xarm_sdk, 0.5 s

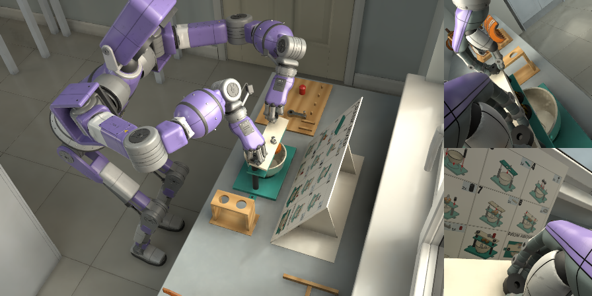R 571 -92 173, 0 1 -100, 84 -55 0, 20, tips 15 28 124, 24 63 125, 6 65 125, -10 41 57. L 571 92 173, 0 0 -100, 5 100 0, 20, tips 16 -29 124, 25 -63 126, 5 -63 125, -10 -42 56. Base. Camera 930 -969 1287, -31 59 -75, 92 38 -8
right.set_servo_cartesian([570.9, -92.1, 172.9, -179.9, -0.3, 56.9])
right.set_gripper_position(180)
right.move_thumb(15.0, 28.4, 123.7)
right.move_index(24.4, 62.9, 124.7)
right.move_middle(6.5, 64.6, 125.0)
right.move_ring(-9.9, 41.4, 56.7)
left.set_servo_cartesian([570.6, 91.5, 172.9, 180.0, -0.2, 177.2])
left.set_gripper_position(174)
left.move_thumb(16.0, -28.7, 124.1)
left.move_index(25.0, -63.3, 125.5)
left.move_middle(5.3, -63.4, 125.1)
left.move_ring(-9.9, -42.1, 55.8)
base.move(0.0, 0.0, 0.0)

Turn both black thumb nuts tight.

right.set_servo_cartesian([570.3, -91.4, 173.8, -179.9, -0.1, 24.3])
right.set_gripper_position(194)
right.move_thumb(15.1, 27.5, 123.7)
right.move_index(24.4, 64.0, 124.7)
right.move_middle(6.1, 65.7, 125.0)
right.move_ring(-9.9, 41.5, 56.5)
left.set_servo_cartesian([570.1, 92.2, 172.8, 180.0, 0.1, 144.1])
left.set_gripper_position(183)
left.move_thumb(16.1, -27.8, 124.1)
left.move_index(25.0, -64.7, 125.6)
left.move_middle(5.2, -64.7, 125.3)
left.move_ring(-9.9, -41.3, 55.7)
base.move(0.0, 0.1, 0.0)
